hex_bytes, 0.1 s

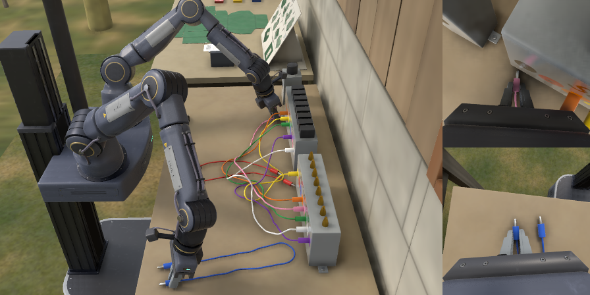R -162 925 714, -34 94 -6, -18 0 98, 12. L 166 925 1463, 31 94 14, 39 0 -92, 14. Base. Camera 1741, -3 59 81, 100 4 0

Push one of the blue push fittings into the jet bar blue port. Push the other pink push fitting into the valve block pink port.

800800800800800800FF18007FD809800800800FFF800800800
